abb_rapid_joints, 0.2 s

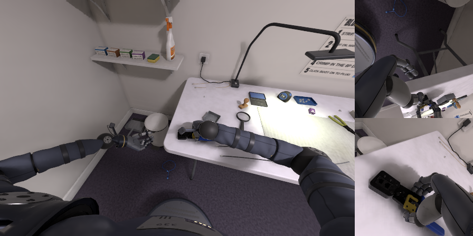R joints 58 29 -82 110 26 -78 72, 503 -33 761, 0 0 -100, 98 18 0, 49, tips 15 18 124, 21 81 125, 4 82 126, -12 89 122, -28 79 110. L joints 16 69 -53 107 -70 21 -63, 468 218 748, 54 -84 1, -1 1 100, 40, tips 15 -19 124, 23 -74 125, 7 -74 125, -10 -40 66, -21 -39 59. Torso joints 614. Base. Head 9 49. Camera 128 12 1323, 65 10 -75, 15 -99 0
T_ROB_R: MoveAbsJ [57.8,28.9,-82.2,109.8,26.0,-78.3,71.6], vmax, fine, tool0;
T_ROB_R: g_MoveTo 49.0;
T_ROB_R: Set_thumb [15.4,17.7,124.0];
T_ROB_R: Set_index [21.5,81.1,125.5];
T_ROB_R: Set_middle [4.0,82.3,125.6];
T_ROB_R: Set_ring [-12.3,88.5,121.8];
T_ROB_R: Set_little [-27.7,79.0,109.5];
T_ROB_L: MoveAbsJ [16.2,69.2,-52.8,107.1,-70.2,20.8,-62.8], vmax, fine, tool0;
T_ROB_L: g_MoveTo 40.0;
T_ROB_L: Set_thumb [15.3,-19.2,124.3];
T_ROB_L: Set_index [23.1,-74.0,125.0];
T_ROB_L: Set_middle [6.8,-74.3,124.8];
T_ROB_L: Set_ring [-9.8,-40.1,65.8];
T_ROB_L: Set_little [-21.1,-39.5,59.3];
Set_torso [614.3];
Set_base [0.0,0.0,0.0];
Set_head [8.7,48.8];

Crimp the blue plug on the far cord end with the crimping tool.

T_ROB_R: MoveAbsJ [57.8,29.0,-82.2,109.8,26.1,-78.3,71.5], vmax, fine, tool0;
T_ROB_R: g_MoveTo 83.0;
T_ROB_R: Set_thumb [14.4,-3.3,123.0];
T_ROB_R: Set_index [21.5,95.4,125.2];
T_ROB_R: Set_middle [4.0,96.5,125.4];
T_ROB_R: Set_ring [-12.2,100.6,121.8];
T_ROB_R: Set_little [-27.8,94.0,107.5];
T_ROB_L: g_MoveTo 40.4;
T_ROB_L: Set_thumb [15.2,-19.3,124.3];
T_ROB_L: Set_middle [6.8,-73.9,124.7];
T_ROB_L: Set_ring [-9.9,-40.1,65.7];
T_ROB_L: Set_little [-21.2,-39.7,59.3];
Set_head [8.8,48.8];
